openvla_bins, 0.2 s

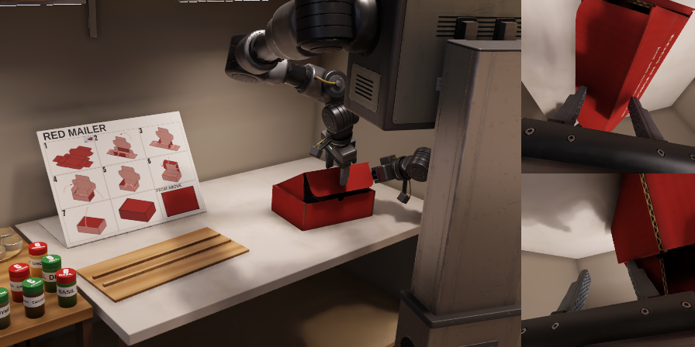R 317 9 1925, -61 16 77, -76 17 -63, 56. L 211 -4 1782, 4 69 72, -46 -63 63, 64. Base. Camera 741, 5 -94 -34

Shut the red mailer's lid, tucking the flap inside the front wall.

128 128 128 128 128 128 130 127 130 130 146 125 139 137 128 128 128
